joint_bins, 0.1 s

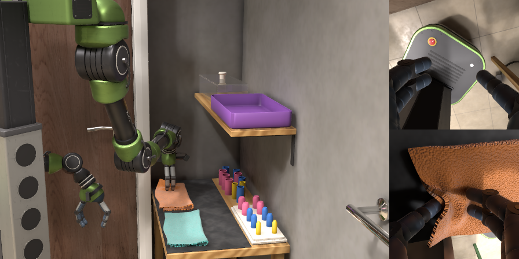R joints -20 23 73 15 -68 151, 598 -13 763, -10 -11 -99, -67 -73 15, 30, tips 0 -24 145, 12 23 146, -12 23 146. L joints -34 -32 117 23 -51 142, 258 61 703, 0 0 -100, 45 -89 0, 56, tips 0 37 145, 12 -36 147, -12 -36 146. Torso joints 588. Base. Camera -868 -1265 1480, 77 59 -24, 61 -79 0

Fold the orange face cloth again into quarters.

127 128 128 125 127 129 36 128 132 127 128 125 127 128 126 127 128 128 128 128 128 128 112 128 128 128 128 128 128 128 128 128 128 128 128 128
